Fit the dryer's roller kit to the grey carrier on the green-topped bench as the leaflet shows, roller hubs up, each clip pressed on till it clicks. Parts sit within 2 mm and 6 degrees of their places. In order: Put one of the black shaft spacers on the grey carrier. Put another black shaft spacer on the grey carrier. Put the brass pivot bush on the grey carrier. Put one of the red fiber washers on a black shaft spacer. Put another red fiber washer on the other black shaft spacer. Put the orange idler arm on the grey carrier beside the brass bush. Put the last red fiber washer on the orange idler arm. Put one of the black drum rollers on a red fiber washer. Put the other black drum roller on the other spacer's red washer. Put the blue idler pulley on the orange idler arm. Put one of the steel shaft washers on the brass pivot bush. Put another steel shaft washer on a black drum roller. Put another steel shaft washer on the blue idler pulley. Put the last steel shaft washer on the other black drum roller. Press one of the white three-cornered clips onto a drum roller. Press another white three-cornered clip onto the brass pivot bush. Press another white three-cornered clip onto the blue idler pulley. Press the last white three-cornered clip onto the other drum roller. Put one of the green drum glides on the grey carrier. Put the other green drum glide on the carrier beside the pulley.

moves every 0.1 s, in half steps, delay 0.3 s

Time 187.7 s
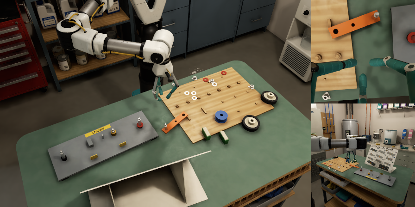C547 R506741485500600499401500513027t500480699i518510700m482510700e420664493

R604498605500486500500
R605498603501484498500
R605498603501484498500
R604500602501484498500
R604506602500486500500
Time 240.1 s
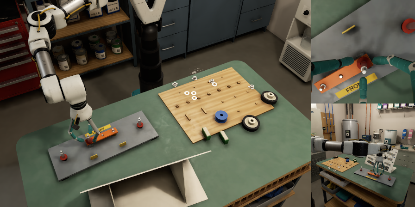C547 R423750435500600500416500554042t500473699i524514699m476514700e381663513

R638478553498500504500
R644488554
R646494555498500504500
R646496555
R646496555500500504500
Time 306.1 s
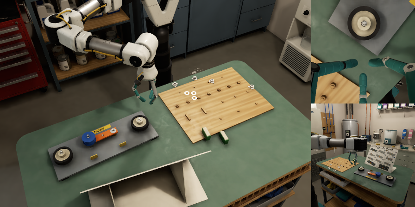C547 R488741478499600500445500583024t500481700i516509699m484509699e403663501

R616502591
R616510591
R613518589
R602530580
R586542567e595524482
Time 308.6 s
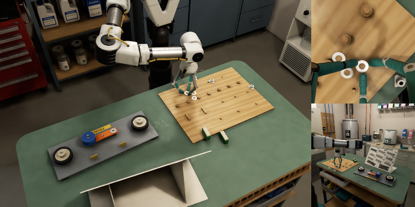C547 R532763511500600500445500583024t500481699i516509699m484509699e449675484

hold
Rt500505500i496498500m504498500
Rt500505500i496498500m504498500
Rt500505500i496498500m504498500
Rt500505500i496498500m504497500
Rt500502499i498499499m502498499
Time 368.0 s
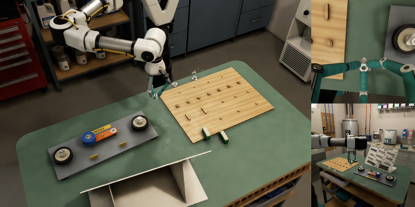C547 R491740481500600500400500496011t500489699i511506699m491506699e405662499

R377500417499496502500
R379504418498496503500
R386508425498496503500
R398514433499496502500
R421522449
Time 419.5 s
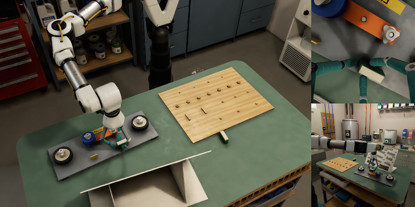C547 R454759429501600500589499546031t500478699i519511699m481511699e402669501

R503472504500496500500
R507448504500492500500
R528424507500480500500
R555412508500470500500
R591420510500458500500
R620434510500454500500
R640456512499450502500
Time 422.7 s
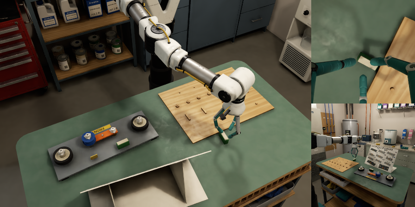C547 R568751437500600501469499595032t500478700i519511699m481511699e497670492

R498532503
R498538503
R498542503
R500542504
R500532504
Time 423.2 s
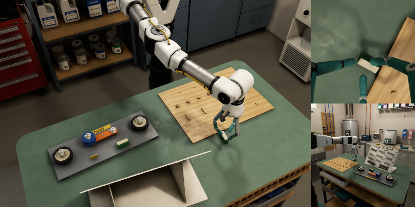C547 R568754437500600500468500595032t500478700i519511699m481511699e497671492

R500520504
R500510504
hold
hold
hold
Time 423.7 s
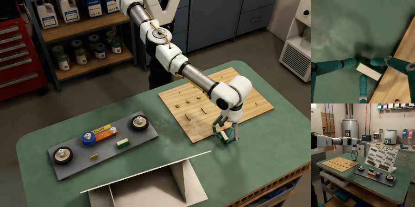C547 R568762437500600500468500595032t500478700i519511699m481511699e498675493

hold
Rt500506500i496498500m504498500
hold
Rt500506500i496498500m504498500
Rt500506500i496498500m504497500
Rt500506500i496498500m504497500
Rt500506500i496497500m504497500
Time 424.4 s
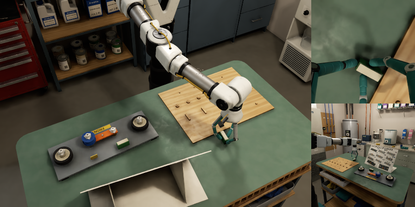C547 R568762437500600500468500595024t500482700i517510699m484510699e498676493

Rt500503498i495497498m505498498
Rt500504498i492496497m508497497
hold
hold
R498474503
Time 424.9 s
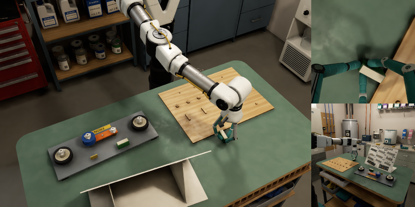C547 R568762437500600500468500595016t500488700i514508700m486508700e498676493

R498448503500502500500
R487414502500512500500i492498497
R474394501500522500500
R444390494500532500500
R412400489500536500500
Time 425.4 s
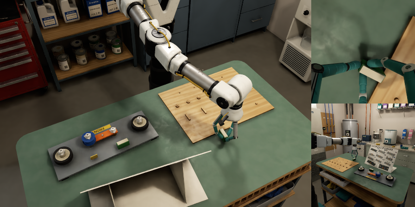C547 R568758437500600500469500595015t500489699i514508699m487507699e498674492

R384424483500538500500m508499497
R365444479502540501500
R356466479502540501500
R351480478502540501500
R350492477502540501500t500502499i493498498
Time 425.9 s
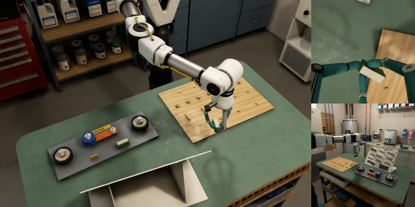C547 R553740435500600499490501599015t500489699i514508699m487508699e481664486

R350496477502540501500
R350498477502540501500i492498498
R350498477502540501500
R350496477500540500500t500501500
R350496477500540500500
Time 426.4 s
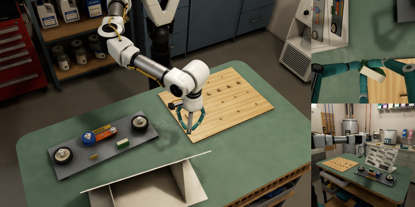C547 R524737429500600500517500598015t500489699i514508699m487508699e454662483

R350496477502540501500
R350498477502540501500
R351498476502540501500e417496529
R351496476501540503500m508498498
R351496476499540502500
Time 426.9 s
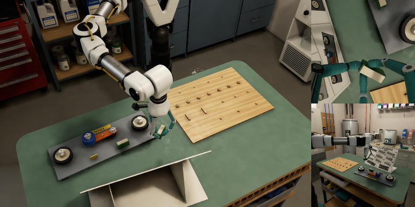C547 R494737424500600500544500590016t500489699i514508699m487508699e432663487

R351496478499540502500
R350498477499542502500i491498497
R350498478500540500500
R350504477500540500500
R354512478500540500500i492498498
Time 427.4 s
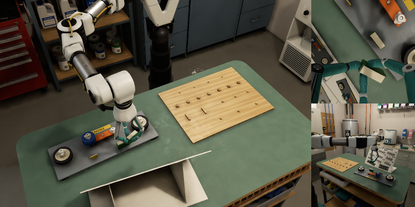C547 R464737419500600500567500575016t500489699i514508699m487508699e416662493

R367522480499538502500
R385532484499532502500
R416542490499522502500
R446544495
R473534499
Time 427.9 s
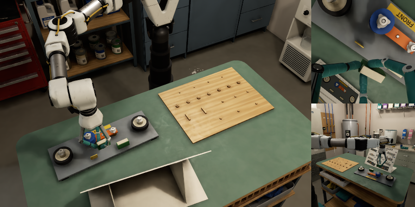C547 R435739414500600501584499554016t500489699i514509699m487508699e406663499

hold
hold
hold
hold
R499508506500502500500
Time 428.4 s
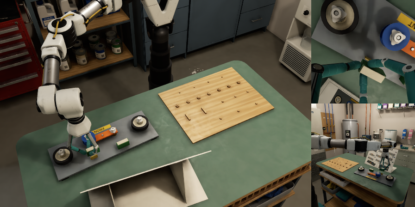C547 R426747413500600501588500548016t500489699i514509699m487508699e405666500

R498520508
R497530510499502497500
R495532509
R498528508
R499524506
R502520505
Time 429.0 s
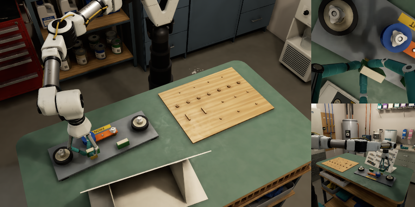C547 R426750413500600501588500547016t500489699i514509699m487508699e404668500

R503518504
R501516503
R501516503
R501514503
R502512505
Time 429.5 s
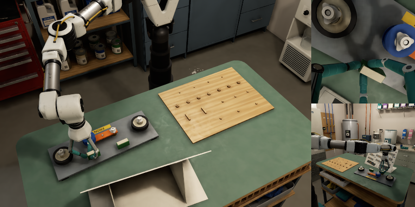C547 R425755414501600501588499547016t500489699i514509699m487508699e404669500

hold
hold
hold
Ri492498497
hold
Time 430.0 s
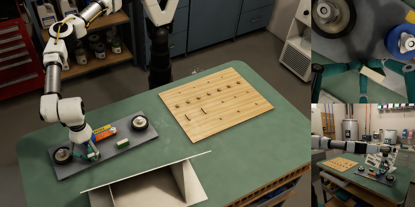C547 R425758414501600501588499547016t500489699i514508699m487508699e404670500

R501496503
hold
Ri492498498
Ri494499498m506499498
Rt500501500i498500500m502500500
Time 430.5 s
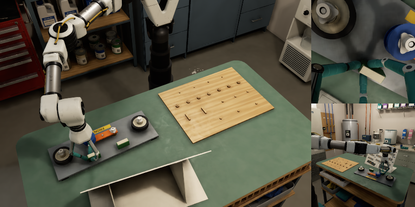C547 R425759414501600500588499547016t500489699i513508699m487508699e404670500

Rt500499500i501500500m499500500
Rt500498500i501501500m499501500
Rt500497500i501501500m498501500
Rt500497500i502501500
Rt500493500i505503500m495503500
Rt500487500i510505500m491505500
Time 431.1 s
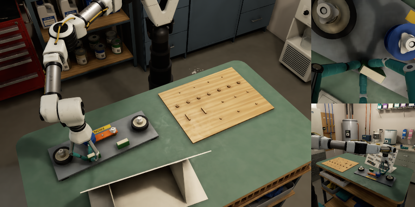C547 R425759414501600501588499547019t500487699i515509699m485509699e404670500

Rt500487500i510505500m491505500
Ri505503500
hold
Ri501500500
hold
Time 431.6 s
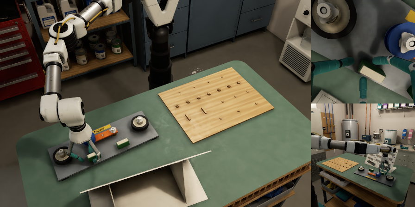C547 R425759414501600500588499547045t500471699i525515699m475515700e404670500

hold
R502492505
R502474505i502500501
R502452505
R502420505
R503394506i499500500
R507370513
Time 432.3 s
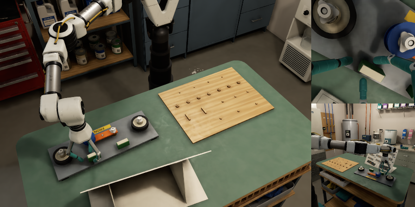C547 R425757414501600501588499547046t500471699i526515700m475515700e404670500

R510356519e491450504
R514348528e487444507
R516348537501502503500e488450509
R519360540e491460509
R519378540e494470506
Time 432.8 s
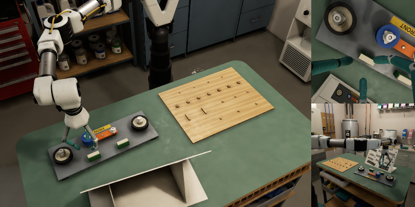C547 R426735415501600500588499547046t500471699i526515700m474515700e401663502

R516402532e499472506
R510426526e501478503
R506452517e502490501
Re504498497
hold
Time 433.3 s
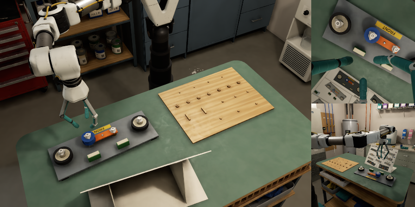C547 R429711422500600500589500546046t500471699i526515700m474515700e398655504

hold
hold
hold
R498508512500492500500t500502500i497498499m503498500
R491522520498484499500t500504500i495497499m504497500
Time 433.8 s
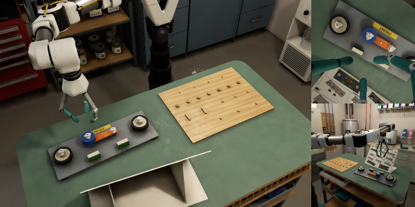C547 R430707423500600500589500546046t500471699i526515700m474515700e398653505

R482538531498476499500t500504500i495497500m504497500
R478550538498468499500t500504500i496498500m504498500
R475562545500464500500t500504500i496498500m504498500
R475570545500458500500t500501500i499499500m501500500
R476578542500456500500t500504499i493496498m506496498
R479580537500456500500t500502500i499500500m501499500
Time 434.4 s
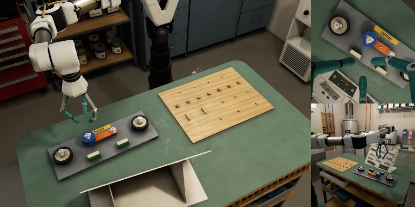C547 R427713427500600500582500558034t500476699i520511699m480512700e392657510

R486580529500460500500i497498499m504498499
R491574520500464500500t500504499i495497499m505497499
R497560514498472499500t500500501i502501501m499501501
R498546508498480499500m497502501
R499528506500488500500t500498501
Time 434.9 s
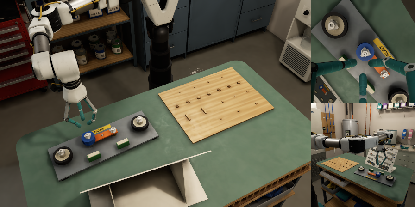C547 R423727433500600500564500577026t500480699i516509699m483509699e386660515

hold
hold
hold
hold
R503508504
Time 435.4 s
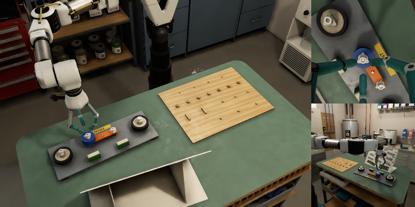C547 R422737435500600500552500585027t500480700i518510700m483510699e385662517

R503520502
R503532502498498499500
R503538502
R501542503
R501542503
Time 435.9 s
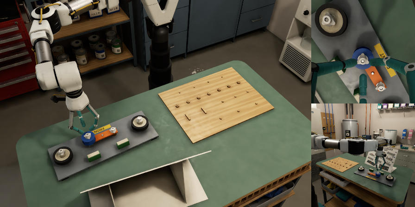C547 R422739435500600500552500585027t500480700i518510700m482510699e385662517

R501532503501500498500
R503522504
R503510504
hold
hold
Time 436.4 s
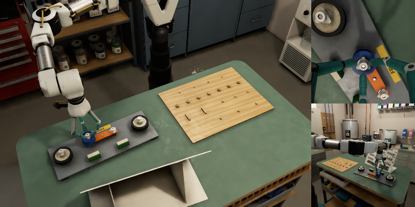C547 R422747435500600500552500586027t500480700i518510700m482510699e386664516

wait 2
Rt500505500i495497500m504498500
hold
Rt500505500i495497500m504498500
Rt500505500i495497500m504498500
Rt500505500i495497500m504498500
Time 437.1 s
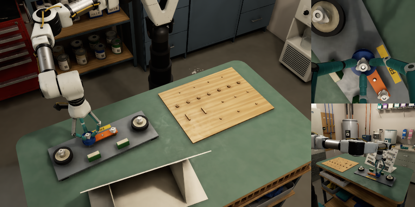C547 R423748435501600500552500586022t500483700i515509700m484509699e386664516

Rt500501500i499500500m504498500
Rm504497500
Rt500505498i494496497m504498498
Rt500510496i488492495m508495496
Rt500511497i486491495m510494496
Rt500510497i487492495m510494496
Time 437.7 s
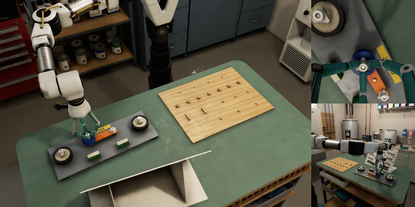C547 R422748435501600500552500586012t500487699i511507700m490506699e386664516

hold
hold
R502496501
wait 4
Rt500505499i494496498m505497498
Rt500499500i500500501m501500500
Ri501500500m499500500
Rt500498500i501501500m498501500
Rt500498500i501501499m498501500
Rt500497500i502501500m498501500
Rt500495500i505502500m495502500
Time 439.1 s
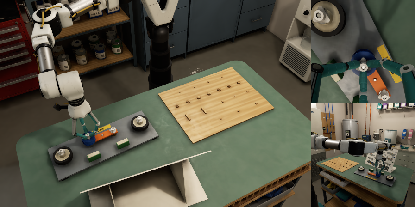C547 R423748434501600500552500586016t500485700i513508700m488507699e386664516

Ri504502500
Rm497502500
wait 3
R501480503t500495500i504502500m495502500
R501460503t500492500i507504500m493504500
R503434504
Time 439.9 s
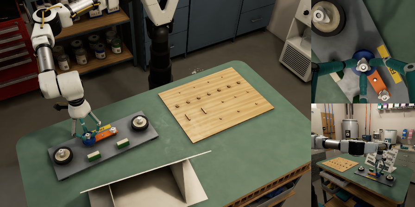C547 R423748434501600500552500586026t500481700i517510700m483510699e386664516

R503414504
R507396504499500502500
R510386503
R515380506
R519378506
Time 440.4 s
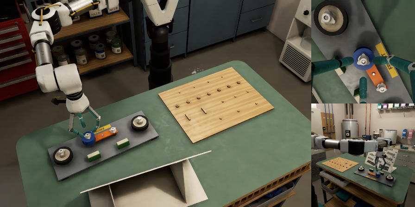C547 R423736434501600500552500586042t500473700i524514700m476514699e385662517

R523386508
R524400507
R523420508
R519438506
R512462507
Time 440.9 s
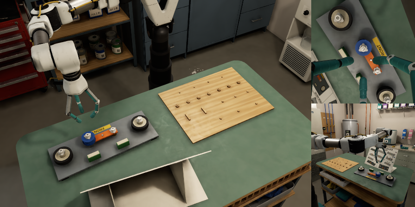C547 R425716435500600499552501586042t500473700i524514700m476514699e387659515

hold
Re504488497
hold
R501496503
hold
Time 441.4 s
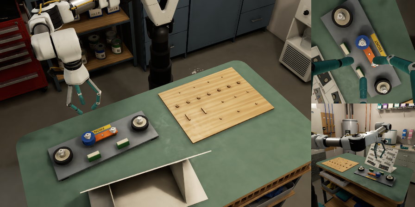C547 R428707435500600499552500586042t500473700i524514700m476514699e389657513

hold
hold
hold
hold
hold
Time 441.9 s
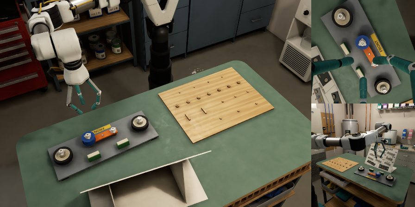C547 R428707435500600500552500586042t500473700i524514700m476514699e389656513

hold
hold
hold
hold
hold
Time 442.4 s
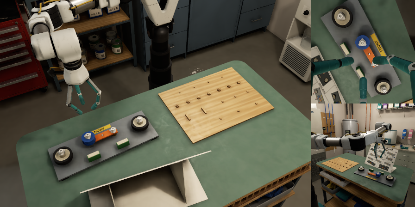C547 R428707435500600500552500586042t500473700i524514700m476514699e389656513

done
